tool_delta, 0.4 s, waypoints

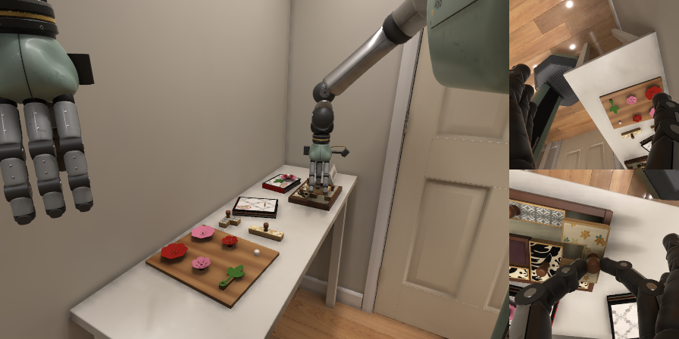R 231 366 938, 1 100 -2, -22 -2 -98, 11, tips 0 -16 144, 23 79 145, 0 13 146, -23 84 143. L -225 110 298, 0 100 1, -52 0 85, 126, tips 0 76 145, 23 -74 147, 0 -74 147, -23 -74 147. Base. Camera 462, 0 32 95, 100 0 0

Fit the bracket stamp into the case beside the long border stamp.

R500499521501500501489t500507497i500500500m500489496r500504497 L501500500 B500500500
